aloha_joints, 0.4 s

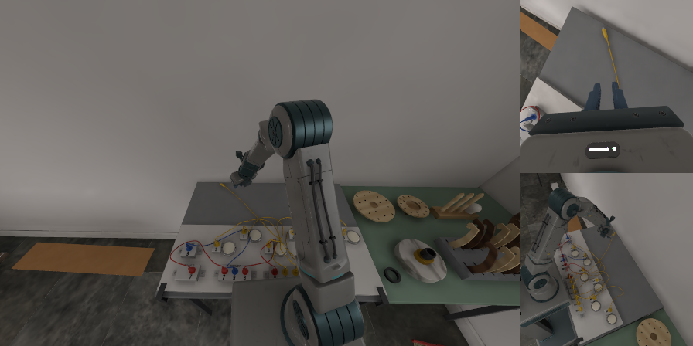R joints -11 33 6 111 36 17 -46, 579 207 160, 29 32 -90, 52 -84 -14, 21. Torso joints 570. Base. Camera 5 144 785, 72 -5 -69, -7 -100 0
[-0.200, 0.569, 0.111, 1.941, 0.622, 0.299, -0.807, 0.19, 0.570, 0.000, 0.000, 0.000]

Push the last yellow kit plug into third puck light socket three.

[-0.017, 0.818, 0.430, 1.750, 0.619, 0.027, -1.039, 0.19, 0.570, 0.000, 0.000, 0.000]
